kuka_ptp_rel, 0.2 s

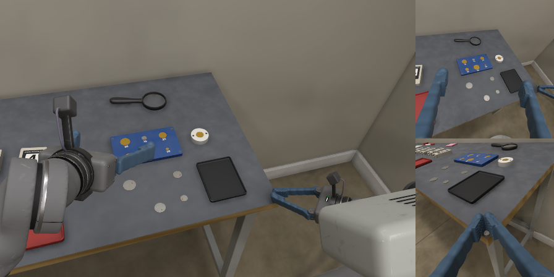R joints 6 72 -48 128 -15 -13 -107, 444 -185 18, 68 64 -37, 69 -73 0, 0. L joints 42 68 -7 143 -128 93 7, 452 235 344, 71 -42 -56, -49 -87 5, 124. Camera -3 270 854, 61 -30 -73, -34 -93 10

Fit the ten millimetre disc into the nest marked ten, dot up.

R: PTP_REL {A1 -0.81, A2 -0.01, A3 0.64, A4 -0.04, A5 -0.58, A6 0.23, A7 0.25}
R: GRIP(0.6)
